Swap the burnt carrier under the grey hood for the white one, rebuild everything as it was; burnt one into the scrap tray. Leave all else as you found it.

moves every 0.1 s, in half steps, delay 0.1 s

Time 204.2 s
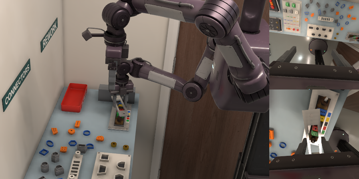C530 R501761653500600500595500533043e583715625 L492657533500600500503500600110e559584493

R489508420498436501500
R490514421498434501500
R490522426498436501500
R491532432500438500500
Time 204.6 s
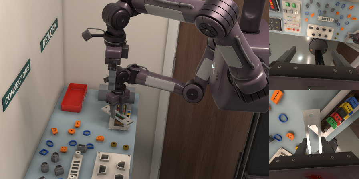C530 R498765633500600500562500578043e582714622 L492657533500600500503500600110e559584493

R491540449500448500500
R496544469498462501500
R501550487498480501500
R503554497
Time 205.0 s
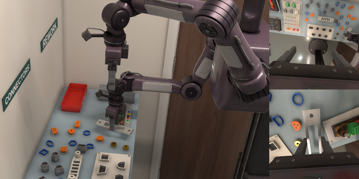C530 R496773625501600500536500593043e580714627 L492657532500600500503500600110e559584493

R503544501
R503532501
R502520499
R503512501
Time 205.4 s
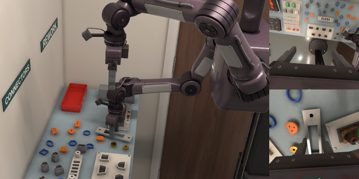C530 R496783625501600500536500593043e579713634 L492657533500600500503500600110e559584493

hold
R502498499
hold
hold
R502498499500500500510
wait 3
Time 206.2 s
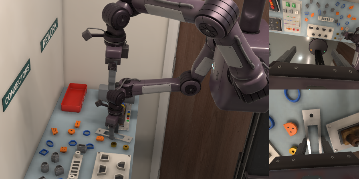C530 R496784625500600500536500593043e579713635 L492657533500600500503500600110e559584493

hold
hold
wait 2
R502482499
R502462499
